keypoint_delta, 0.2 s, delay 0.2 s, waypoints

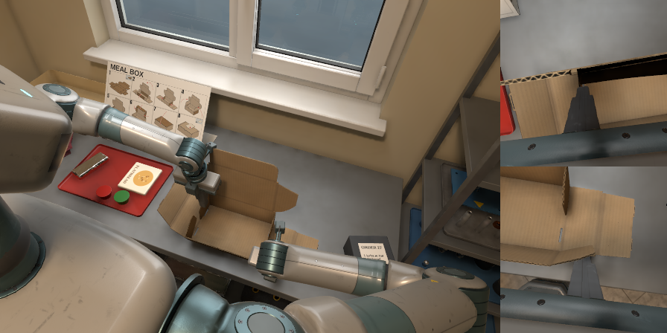R 123 925 457, 13 92 37, 94 0 -33, 0. L -102 890 658, 7 99 15, 94 -1 -35, 0. Base. Camera 968, 4 73 68, 100 -5 0

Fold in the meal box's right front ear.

R471481543505493515505493515 L499514499498500494498500494 B500500500
